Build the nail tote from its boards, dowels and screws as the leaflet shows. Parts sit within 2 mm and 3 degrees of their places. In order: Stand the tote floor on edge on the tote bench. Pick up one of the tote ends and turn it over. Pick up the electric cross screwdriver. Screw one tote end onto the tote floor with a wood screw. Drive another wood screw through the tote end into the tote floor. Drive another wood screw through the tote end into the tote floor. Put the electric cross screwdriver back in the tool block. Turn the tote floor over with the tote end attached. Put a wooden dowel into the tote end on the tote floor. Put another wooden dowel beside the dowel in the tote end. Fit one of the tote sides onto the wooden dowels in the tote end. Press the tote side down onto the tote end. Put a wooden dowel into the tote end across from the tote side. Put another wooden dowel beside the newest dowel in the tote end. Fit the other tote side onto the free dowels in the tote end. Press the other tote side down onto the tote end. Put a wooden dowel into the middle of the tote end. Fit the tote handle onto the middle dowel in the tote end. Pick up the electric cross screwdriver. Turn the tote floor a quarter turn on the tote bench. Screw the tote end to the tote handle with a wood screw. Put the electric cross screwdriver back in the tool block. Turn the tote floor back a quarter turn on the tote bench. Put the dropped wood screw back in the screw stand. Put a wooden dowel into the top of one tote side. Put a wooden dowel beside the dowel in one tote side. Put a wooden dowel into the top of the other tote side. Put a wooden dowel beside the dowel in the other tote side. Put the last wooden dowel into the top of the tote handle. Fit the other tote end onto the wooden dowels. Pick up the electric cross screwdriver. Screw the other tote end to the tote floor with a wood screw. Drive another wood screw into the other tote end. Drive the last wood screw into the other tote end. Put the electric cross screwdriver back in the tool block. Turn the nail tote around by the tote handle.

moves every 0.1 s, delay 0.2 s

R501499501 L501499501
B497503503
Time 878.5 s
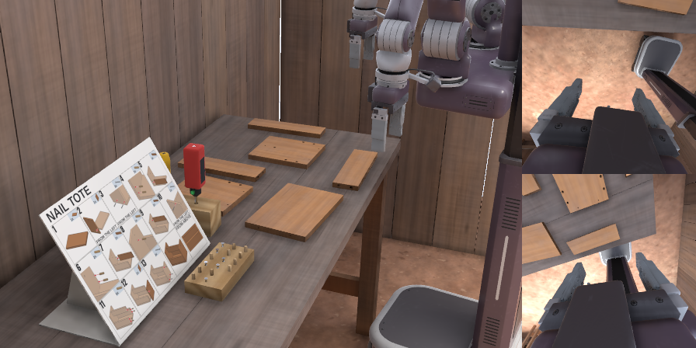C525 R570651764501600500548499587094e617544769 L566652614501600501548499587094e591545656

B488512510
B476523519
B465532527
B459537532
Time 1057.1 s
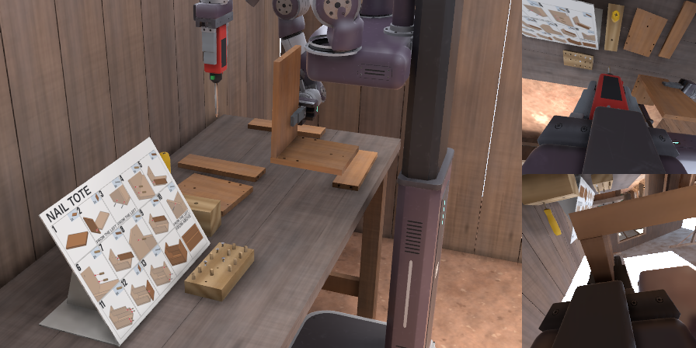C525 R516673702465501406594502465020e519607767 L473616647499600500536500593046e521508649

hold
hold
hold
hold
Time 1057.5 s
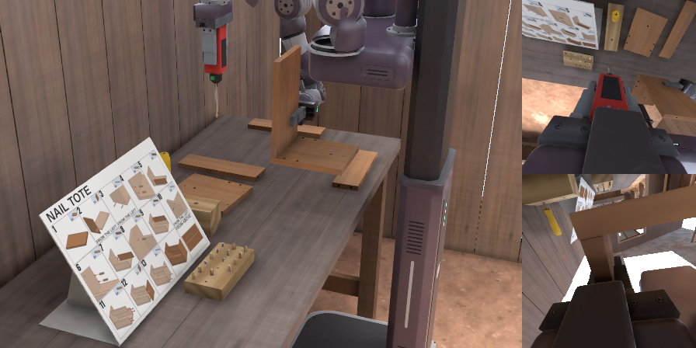C525 R513673703465501406594501465020e519607767 L470617648501600500536500593046e520508649

hold
R501498500500500500500
hold
hold
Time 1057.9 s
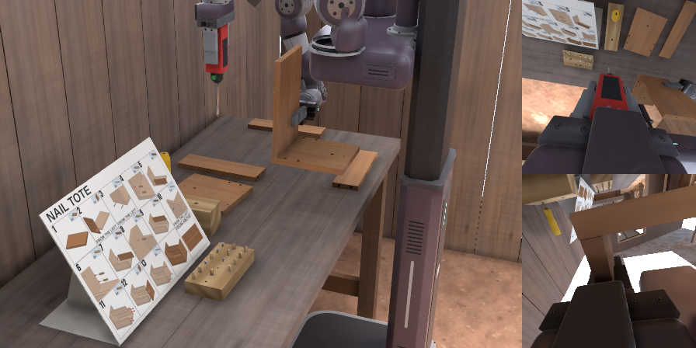C525 R514673703465502406594502465020e519606767 L472616648500600500536500593046e520508649

hold
R502498500
R502503500e500506500 L502503500e501505500
R501510500e500514500 L502511500e500513500
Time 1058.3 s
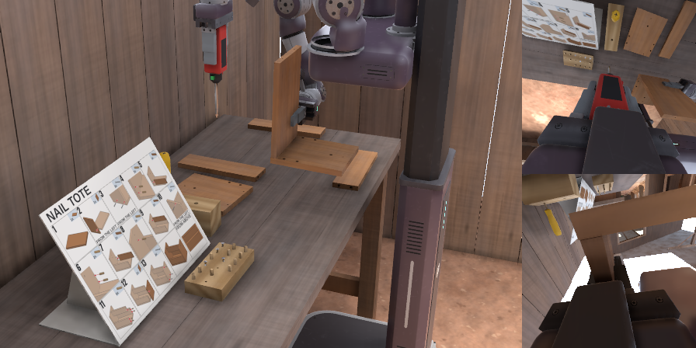C525 R514673703465502406594502465020e519606767 L471616648500600500536500593046e520508649

R501518500e500521500 L501520500e499520500
R501524500e501527499 L501525500e497523500
R501525500e501528499 L501525500e497524500
R501522500e500525500 L502522500e499523500
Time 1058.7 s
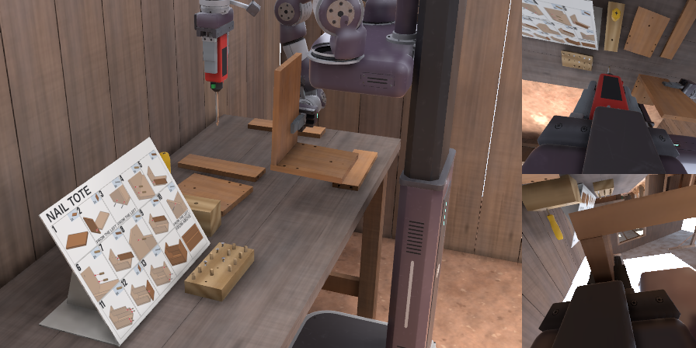C525 R514681703465502406594502465020e519614767 L471625648500600500536500593046e519516649

R502520500e500523500 L502520500e501522500
R502518500e500521500 L502519500e502522500
R501519500e499523500 L502520500e501523500
R501518500e499521500 L502518500e502522500
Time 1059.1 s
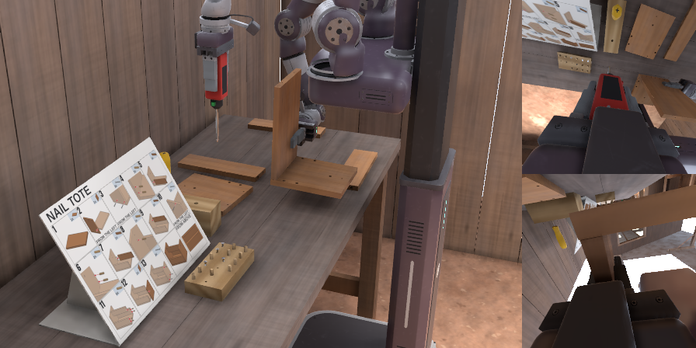C525 R514691703465502406594502465020e519624767 L471635648500600500536500593046e519525649

R501513499e499516500 L501513500e505519500
Re499509500 L501505500
hold
hold
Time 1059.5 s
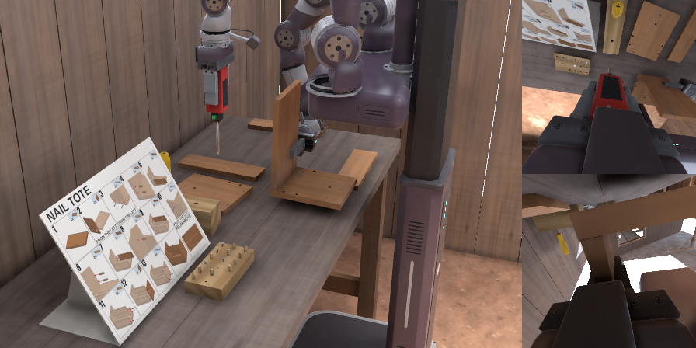C525 R514698703465502407594502465020e518630767 L471641648500600500536500593046e520533649

hold
hold
R499498495
R496497488
R492497477
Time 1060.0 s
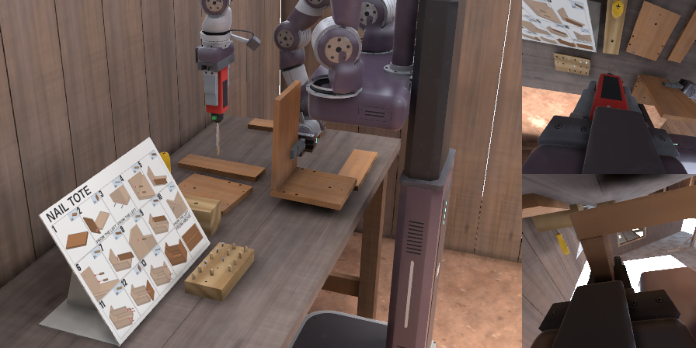C525 R514697703465502406594502465020e518630766 L471641648500600500536500593046e520533649

R489498469
R490502468498499500500
R492506473
R495512484
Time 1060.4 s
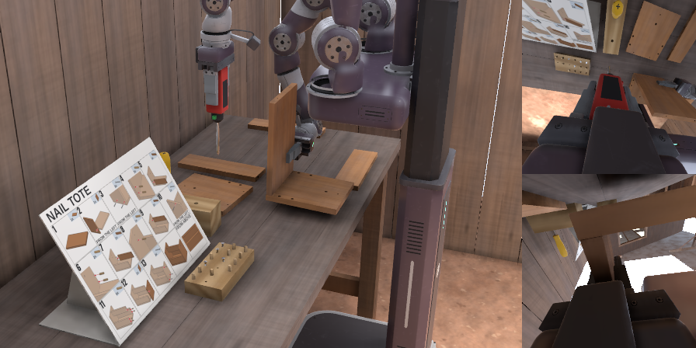C525 R510698693464502407593502464020e512631750 L471641648500600500536500593046e520533649

R498515494
R501512500
R501507501499500499500
R501503500
